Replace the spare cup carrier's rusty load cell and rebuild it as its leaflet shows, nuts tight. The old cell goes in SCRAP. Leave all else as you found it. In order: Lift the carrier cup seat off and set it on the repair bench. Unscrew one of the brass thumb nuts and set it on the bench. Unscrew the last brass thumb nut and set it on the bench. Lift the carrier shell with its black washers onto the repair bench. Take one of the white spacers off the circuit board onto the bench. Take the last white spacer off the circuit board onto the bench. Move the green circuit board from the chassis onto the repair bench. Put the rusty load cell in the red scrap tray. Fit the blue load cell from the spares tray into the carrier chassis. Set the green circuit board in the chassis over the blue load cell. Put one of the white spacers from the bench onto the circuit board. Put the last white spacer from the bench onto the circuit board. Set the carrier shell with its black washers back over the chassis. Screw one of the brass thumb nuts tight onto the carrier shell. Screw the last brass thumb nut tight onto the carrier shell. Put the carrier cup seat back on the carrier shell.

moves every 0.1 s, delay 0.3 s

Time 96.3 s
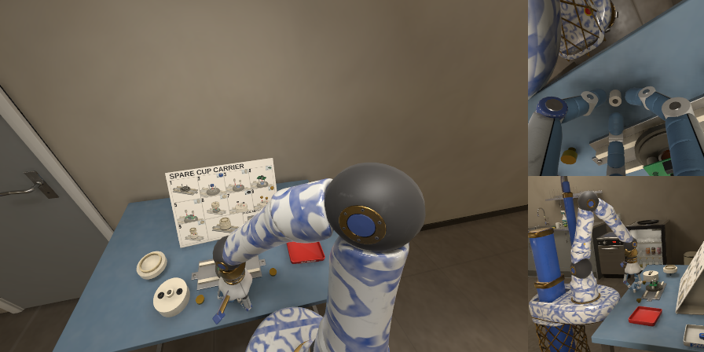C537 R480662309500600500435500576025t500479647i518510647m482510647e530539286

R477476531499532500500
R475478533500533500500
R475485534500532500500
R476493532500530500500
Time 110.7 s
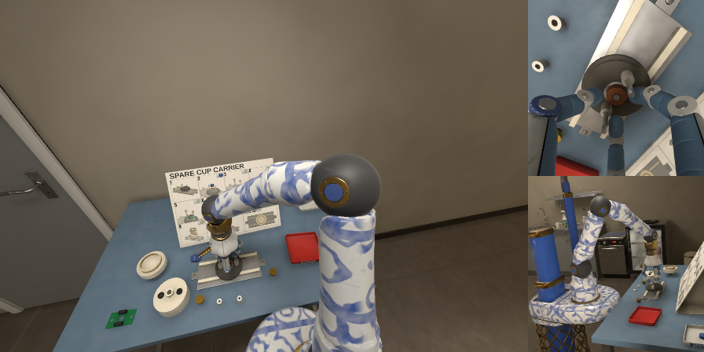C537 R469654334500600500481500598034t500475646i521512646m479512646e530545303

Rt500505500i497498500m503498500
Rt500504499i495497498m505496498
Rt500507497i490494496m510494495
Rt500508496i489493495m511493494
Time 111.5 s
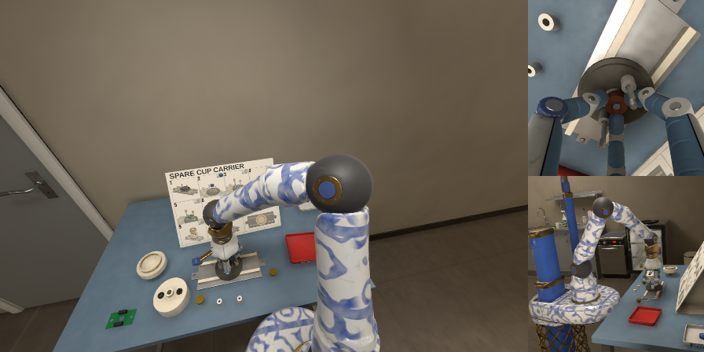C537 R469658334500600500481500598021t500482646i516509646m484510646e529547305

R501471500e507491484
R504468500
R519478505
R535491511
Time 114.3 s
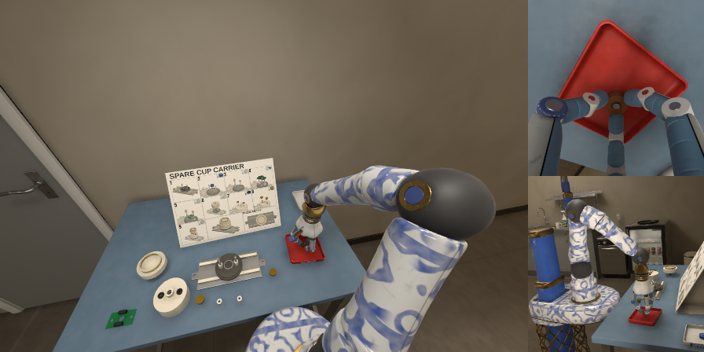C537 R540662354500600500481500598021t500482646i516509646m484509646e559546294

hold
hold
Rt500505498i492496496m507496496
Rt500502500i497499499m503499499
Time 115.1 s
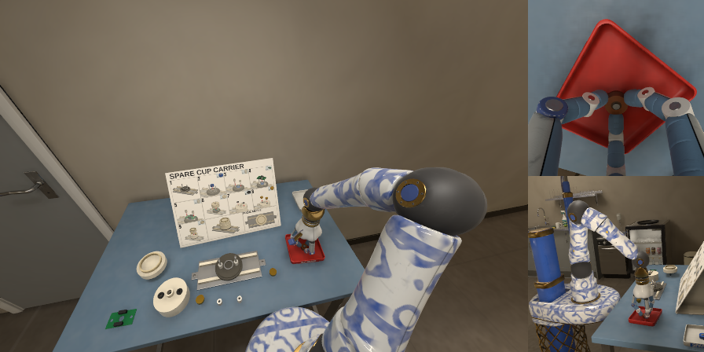C537 R540665354500600500481500598022t500481646i517510646m484510646e560547297

Rt500497500i502501500m498501500
Ri502501500m497502500
R500499500t500497500i502501500
R500493500t500497500i503502500m497502500
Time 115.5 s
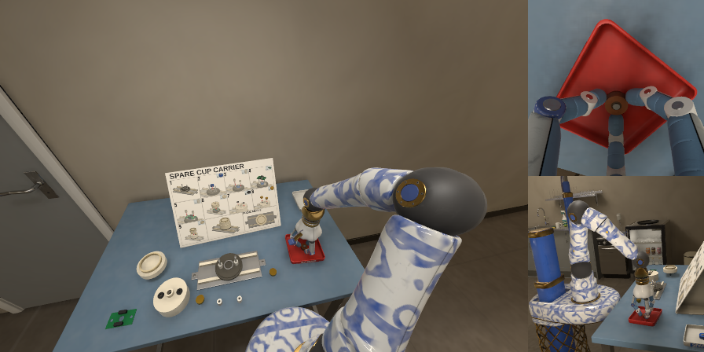C537 R540665354500600500481500598027t500479646i519511646m482511646e560547297

R500485502
R502482511500496500500
R505483523500490500500e510506505
R508490536500487500500e517516519
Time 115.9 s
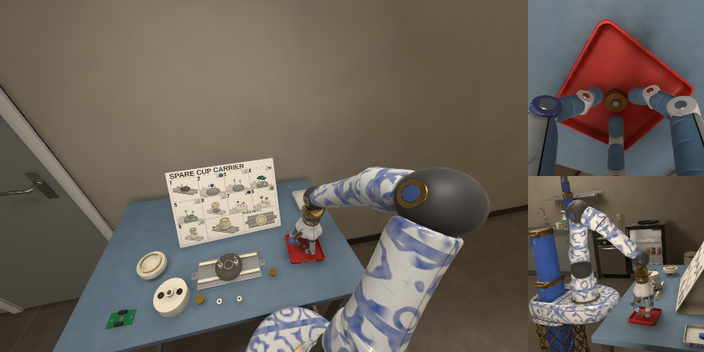C537 R540662354500600500481500598034t500475646i521512646m479513646e560547296

R510498547501485500500e519525531
R511503554501484500500e516530536
R512503555501484499500e512532537
R512502555502483499500e508534536
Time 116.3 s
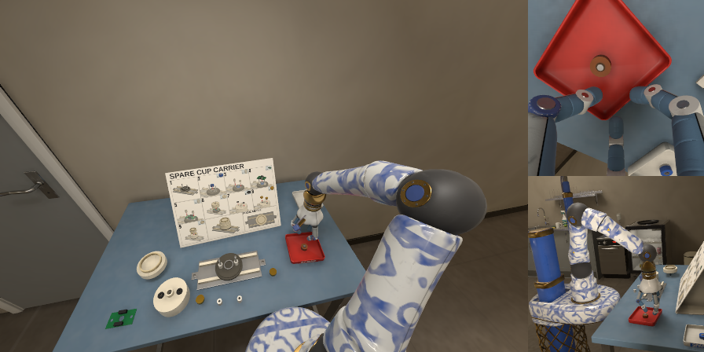C537 R543657367500600500466500594036t500474646i522513646m478513646e563549299

R511503555502483499500e502536536
R511503555502484499500e496537536
R511502552502485499500e492537533
R510502545502486499500e489535529
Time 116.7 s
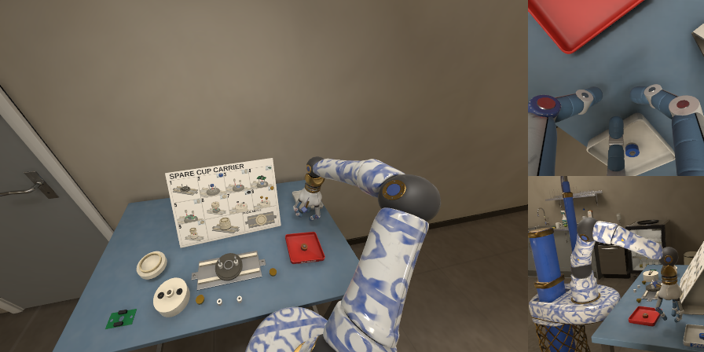C537 R548658391500600500443500582036t500474646i522513646m478513646e569564315

R508502537502488499500e486531526
R505502528502491499500e486524519
R504501521502494499500e488519514
R502500511501497499500
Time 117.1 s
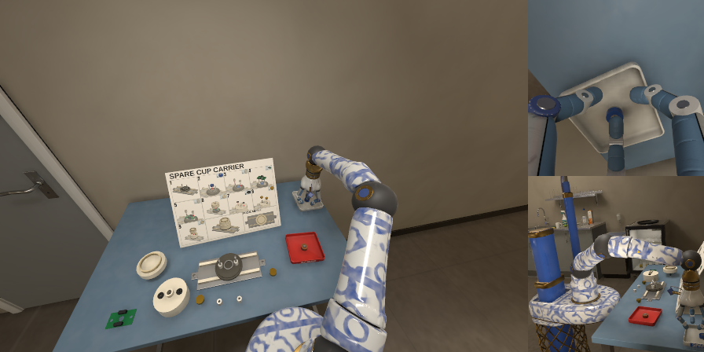C537 R553659411499600501426499567036t500474646i522513646m478513646e566581330

hold
R500500501
hold
hold
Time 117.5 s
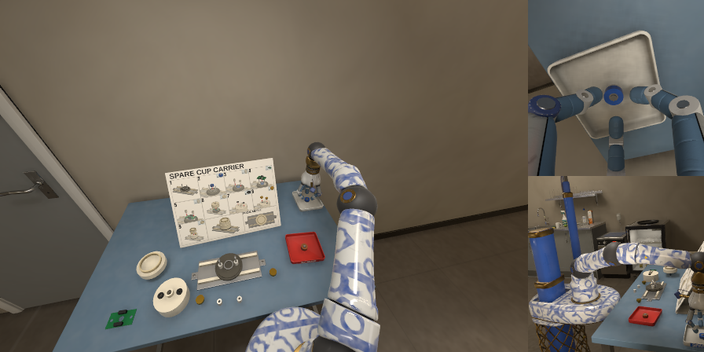C537 R554659419500600501421499561036t500474646i522513646m478513646e561590337

R502505501501500499500
R503511501
R502514501501501500500
R501512500t500502500i499499500m502499500
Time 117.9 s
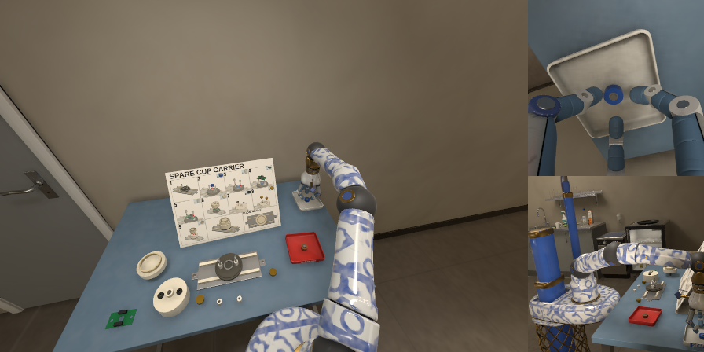C537 R554660419501600502421499561036t500474646i522513646m478513646e561590337

R501507500t500507500i494496500m507496500
Rt500511500i491495500m510494500
Rt500507500i493496500m506496500
Rt500502499i496498498m504498498
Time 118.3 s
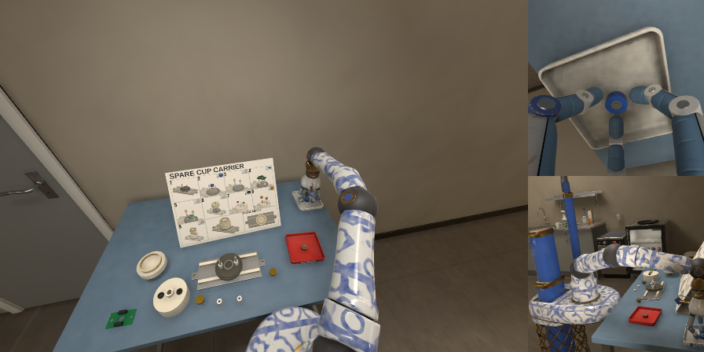C537 R555665419501600503422499562035t500475646i522513646m478513646e562591337

Rt500504497i493496496m507496495
Rt500507496i490495494m510494494
hold
R500497500m509495496
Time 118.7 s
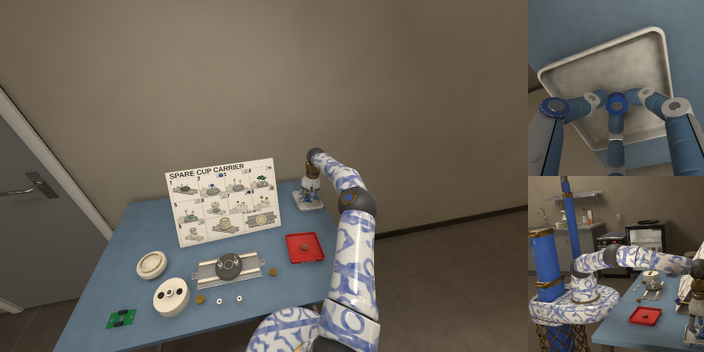C537 R555665419501600503422499562022t500481646i517510646m484509647e562592337

R499493499i492495496
R499484498500499500500m509496496
R499477493500498500500
R495480479499497500500
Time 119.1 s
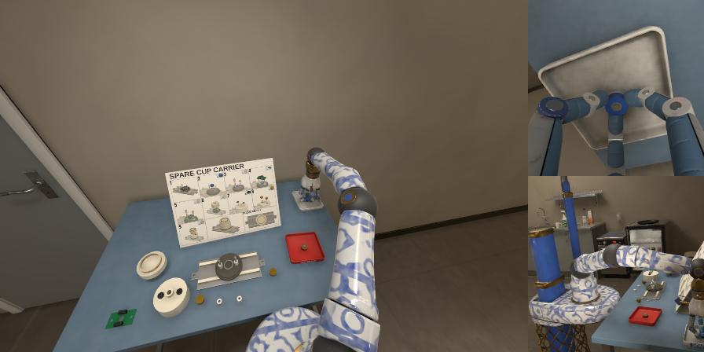C537 R555665419501600503422499562021t500482646i517509646m484509646e562592337

R492486464499497500500
R490491455499497500500e520463467
R488493451499497501500e517465466
R488494451499496501500e511467466
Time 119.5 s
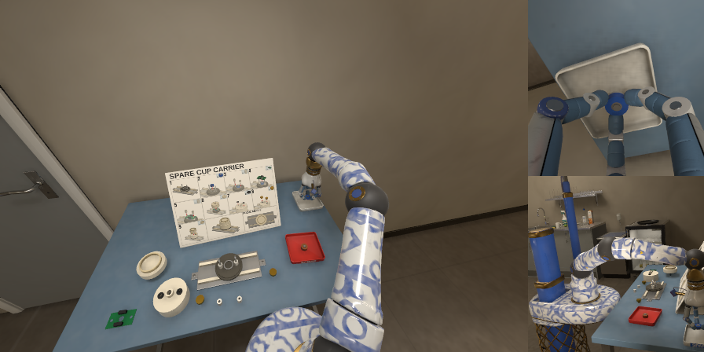C537 R553657413501600503419499559021t500482646i517509646m484509646e564584333

R488494450499496500500e506469466
R486494451498497500500e502472467
R483494452498496501500
R478494454498496501500
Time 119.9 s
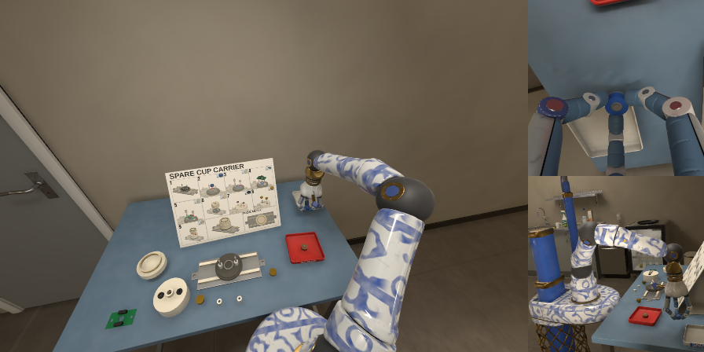C537 R549654392501600504417499555021t500482646i517509646m484509646e571567318

R472494458498497501500
R465494465498497501500
R460494470498496501500
R456494474499496500500e484490494
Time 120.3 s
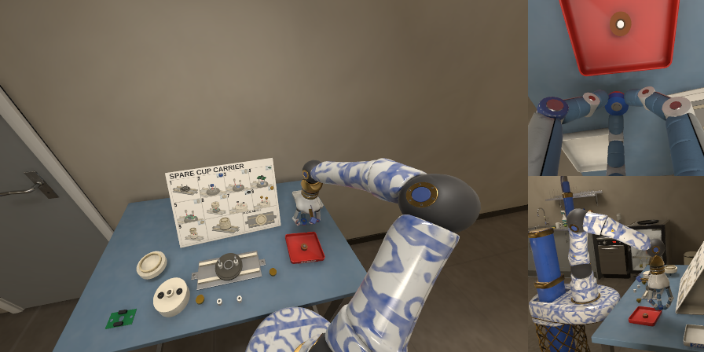C537 R540651371501600503414499551021t500482646i517509646m484509646e569555303

R454494476499496500500
R454494478499496501500
R453494479499496501500
R454494478499496501500
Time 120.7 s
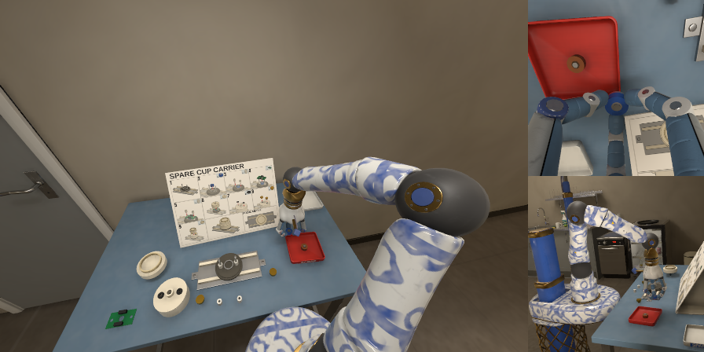C537 R522648359501600502411500546021t500482646i517509646m484509646e561548297

R454494479499497501500
R455494479499497501500
R454495479499496501500e483501509
R454494478499496501500e483502511
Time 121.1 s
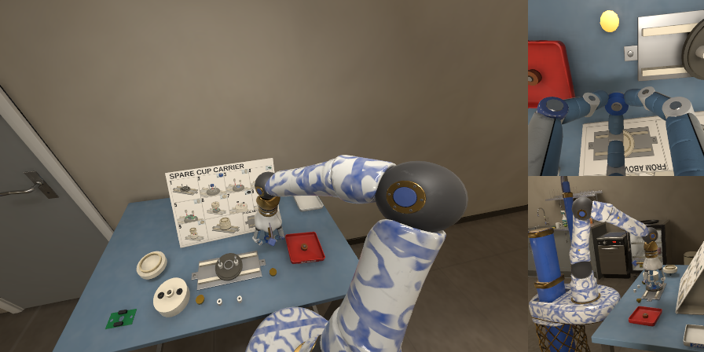C537 R501645349500600502409500541021t500482646i517509646m484509646e552544296

R455495479499496501500e481503511
R460502481499497501500e480505514
R468510485499497501500e482507515
R482517492e488508515
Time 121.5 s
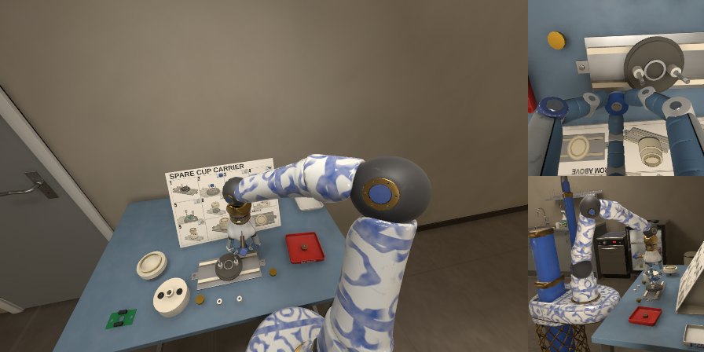C537 R483643340500600501407500536021t500482646i517509646m484509646e543544299

R494521498e494508513
R500519500i491496496m508495496e497506510
R501514500e498504506
R500506500e499502503
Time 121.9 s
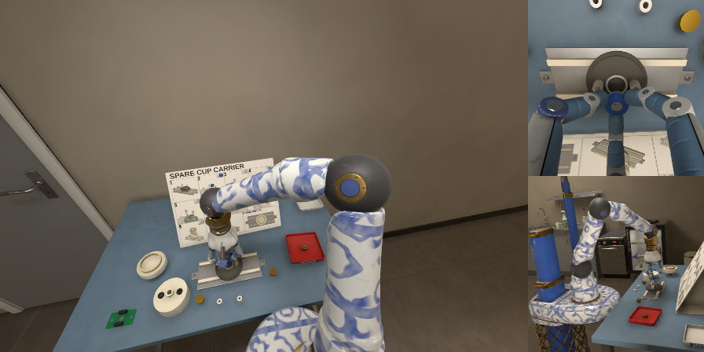C537 R469649334500600499405501532021t500482646i517509646m484509646e536547306

hold
R501500500
R501500500
hold
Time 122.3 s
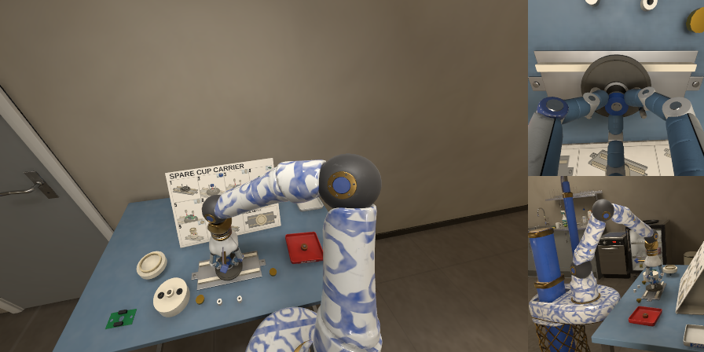C537 R469654334500600499405500532021t500482646i517509646m484509646e534549309

hold
R501501499
R501503499
R500504500
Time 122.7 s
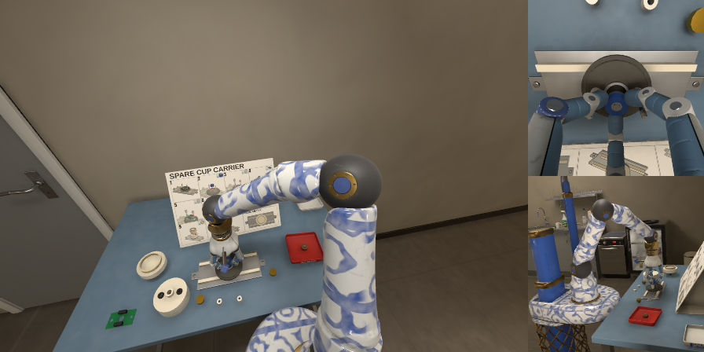C537 R469654334500600499405500532021t500482646i517509646m484509646e535549309

R500505500
R500505500
R500505500
R500505500
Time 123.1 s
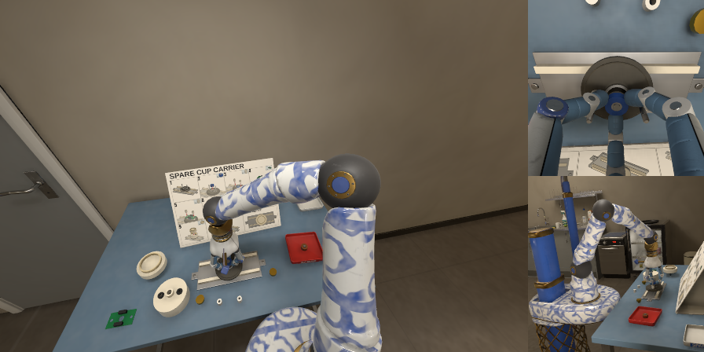C537 R470655334500600499405500532021t500482646i517509646m484509646e534549309

R500505500
R500505500
R500500500
hold
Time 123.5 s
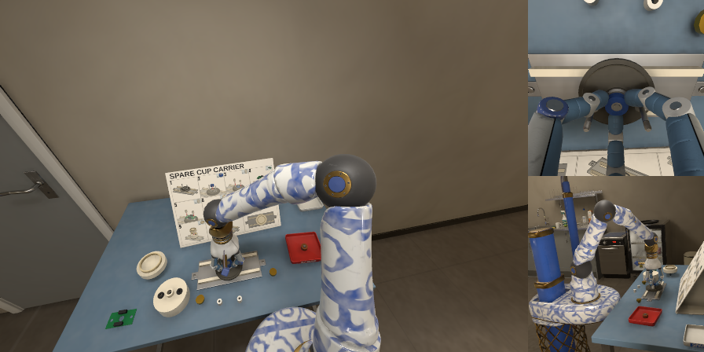C537 R470658334500600499405500532021t500482645i517510646m484509646e534550311

hold
hold
hold
hold
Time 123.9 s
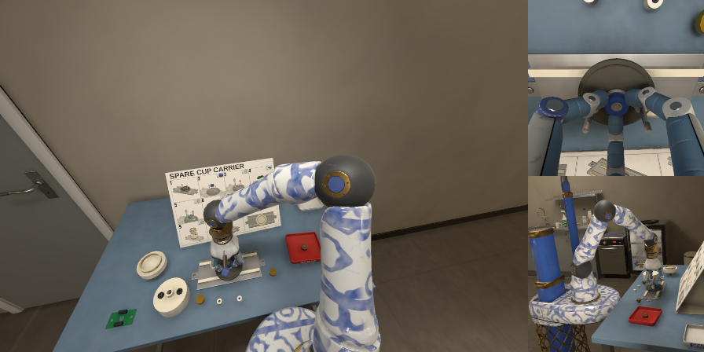C537 R470658334500600500405500532021t500482645i517510646m484509645e533550311

Rt500505498i493495497m507497498
Rt500502499i497498499m503499499
Rt500499500i500501500m499500500
Rt500499500i501501500m499501500
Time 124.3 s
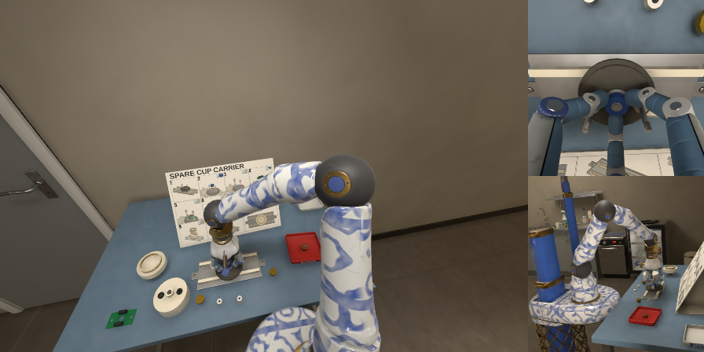C537 R469658334500600499405500532021t500482645i517510646m484509645e533550311

Rt500498500i501501500m498501500
Rt500498500i502501500m498501500
Rt500496500i503502500m497502500
Rt500496500m498501500
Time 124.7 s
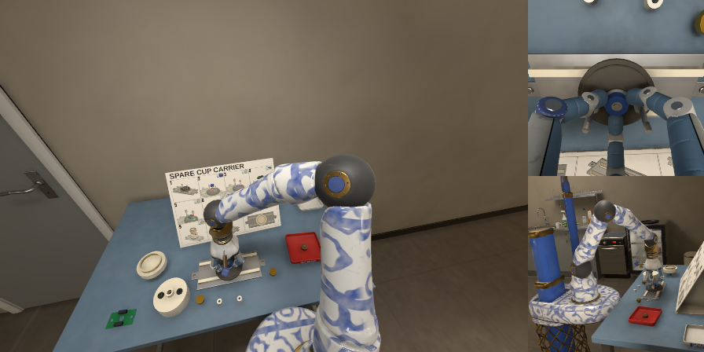C537 R469658334500600499405500532024t500481646i518511646m483510646e533550311

Ri501501500
Rt500498500
R501498500t500496500i502501500m497501500
R501492500t500489500i507504500m492505500
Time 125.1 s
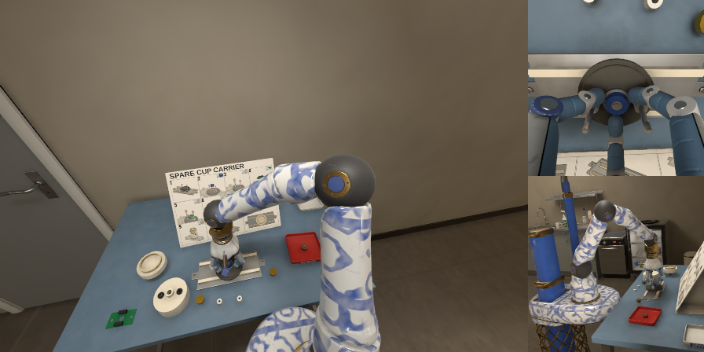C537 R469658334500600499405500532031t500477646i521512646m480511646e533550311

R500485500501501500500t500486500i508505500m491506500
R500476500500508500500t500492501m493505501
R497469498500515500500t500499501
R484474492500521499500i502501501
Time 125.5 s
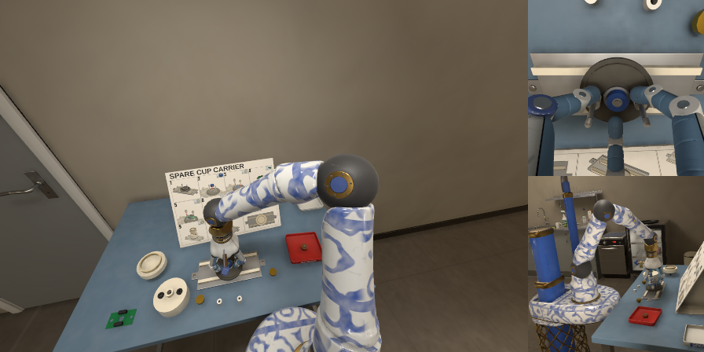C537 R470656334500600500405500533042t500469646i524514646m476513646e534549310

R469484484500524499500i501500500
R458495479500526500500
R453503476499527501500e467508509
R451507475500528501500e464511510
